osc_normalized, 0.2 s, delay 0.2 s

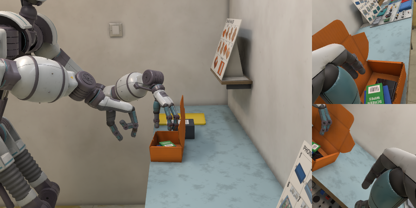R 527 -364 954, 17 1 -99, 97 16 17, 16, tips 22 33 153, 23 84 155, 9 54 93. L 684 -53 884, -3 -19 -98, -55 82 -15, 90, tips 21 -3 153, 30 -113 155, 6 -113 154. Base. Camera 604 -1655 1388, 3 97 -24, 100 -4 -3

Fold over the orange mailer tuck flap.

[0.000, 0.000, 0.000, 0.000, 0.000, 0.000, 0.73, 0.000, 0.000, 0.000, 0.000, 0.000, 0.000, 0.000, 0.000, 0.000, 0.018, 0.116, 0.025, -0.221, 0.066, 0.292, -0.51, 0.000, 0.000, 0.000, 0.000, 0.000, 0.000, 0.000, 0.000, 0.000, 0.000, 0.000, 0.000]
